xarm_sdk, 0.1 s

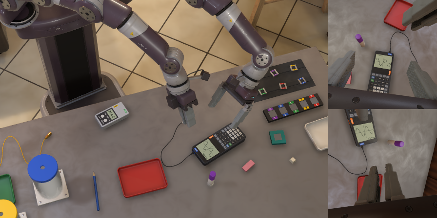R 606 144 210, 47 5 -88, 87 10 48, 14. L 638 250 216, 18 -61 -77, -98 -14 -11, 94. Camera 1293 -354 1695, -44 26 -86, 47 88 2
right.set_servo_cartesian([606.2, 143.6, 209.6, 151.5, 0.0, 96.5])
right.set_gripper_position(128)
left.set_servo_cartesian([638.3, 250.1, 216.2, -171.5, -39.0, -87.1])
left.set_gripper_position(850)

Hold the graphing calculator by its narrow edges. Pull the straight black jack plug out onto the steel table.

right.set_servo_cartesian([606.8, 143.7, 185.6, 151.5, 0.0, 96.5])
left.set_servo_cartesian([638.6, 249.9, 191.4, -171.6, -39.0, -87.1])
